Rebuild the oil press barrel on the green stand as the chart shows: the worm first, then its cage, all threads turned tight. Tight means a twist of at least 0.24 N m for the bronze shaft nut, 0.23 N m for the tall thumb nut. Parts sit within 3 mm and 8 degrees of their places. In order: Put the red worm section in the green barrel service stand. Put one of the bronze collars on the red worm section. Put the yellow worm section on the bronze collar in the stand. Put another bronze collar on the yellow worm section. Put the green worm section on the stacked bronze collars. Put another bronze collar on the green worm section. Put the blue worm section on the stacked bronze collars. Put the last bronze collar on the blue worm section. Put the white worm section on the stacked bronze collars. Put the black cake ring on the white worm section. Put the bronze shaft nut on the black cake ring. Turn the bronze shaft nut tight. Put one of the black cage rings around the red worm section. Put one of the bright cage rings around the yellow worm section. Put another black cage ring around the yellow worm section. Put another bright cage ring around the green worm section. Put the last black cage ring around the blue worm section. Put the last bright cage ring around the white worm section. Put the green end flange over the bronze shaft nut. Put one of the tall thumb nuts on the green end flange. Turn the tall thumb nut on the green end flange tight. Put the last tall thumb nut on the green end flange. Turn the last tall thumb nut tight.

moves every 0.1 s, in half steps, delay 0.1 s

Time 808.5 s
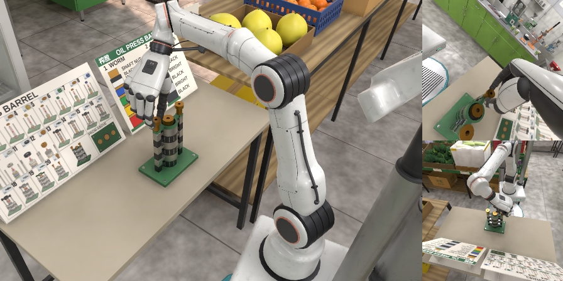C542 R468682470501600500453500412011t521542676i522588678m509562604r486557592l470556583e543613421

R504498498501556502500m500500495r500500496l501501496
R504498498501568502500t504527491i504473490m500500495r500500496l501501496
R502498499501574502500t507526492m500500496r500500496
R503498501503576503500m500500496r500501496l500501497
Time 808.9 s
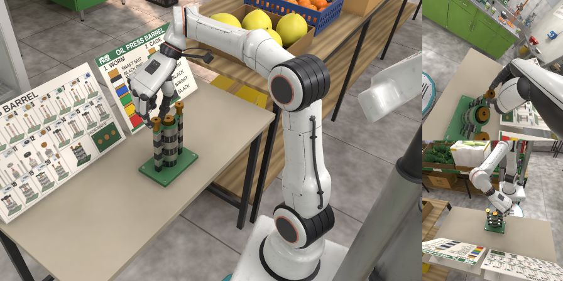C542 R469683470501600499418501443009t518543676i522587678m509562597r486557587l470557578e552608411

R503498501503576503500t508527492m500500496r500501496l500501497
R504498498503576503500m500500496r500501496l500501497
R504498498503574503500t507527491m500500496r499501496l500501497
R504498498503570503500
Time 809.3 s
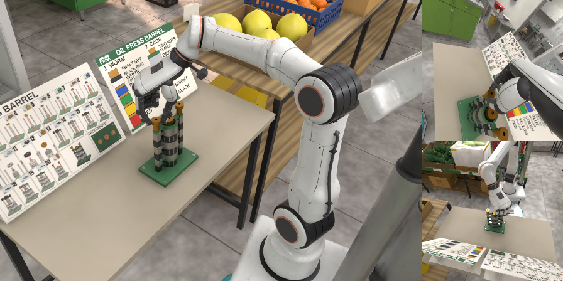C542 R468682471501600499400501496010t519543676i522587678m509562592r486558582l470558574e563604396

R502498499503564503500m500501497r499502498l500501498
R502498499503560501500
R504498498504556500500m500502499r500502499
R504498498504552500500
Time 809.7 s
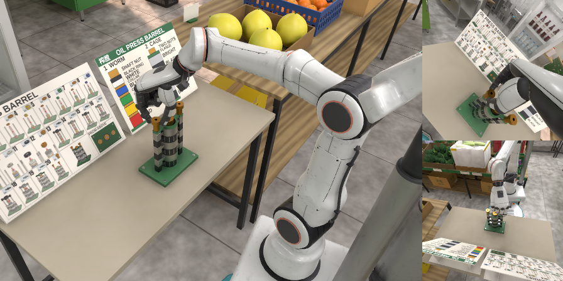C542 R469682471500600499408501540010t519544676i522587678m509563589r486560580l469559572e571604388

R502498499502550499500
R502500499502550499500
R502500499502550499500
R502498499502550499500t507526492
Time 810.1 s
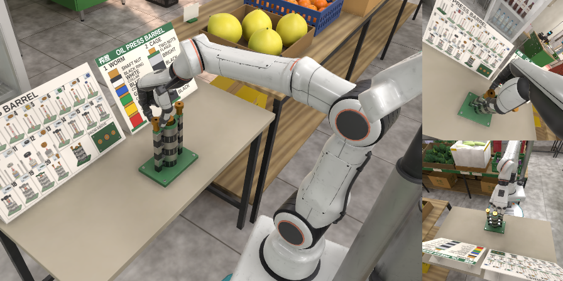C542 R469682471500600499430500571010t520544676i522587678m509564589r486560580l469559572e575605385

R502500499502554499500
R502500499501558497500
R502498499501562497500
R501498497501570497500
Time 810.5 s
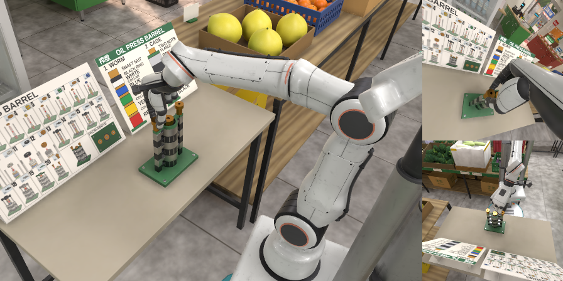C542 R469682471499600499466500594011t521544676i522587678m509564589r486560580l469559572e573604388

R499498498501574497500
R500498500501574497500
R500498500500576496500
R500498500498576496500
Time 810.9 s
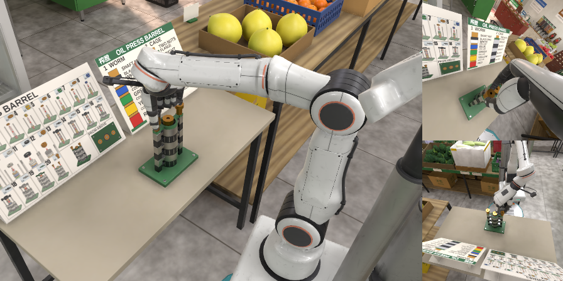C542 R469682471499600500520500598011t522543676i522587678m509564589r486560580l469559572e561604394

R500498500499576498500
R500498500499574498500
R498498501498574496500
R500498500498576496500
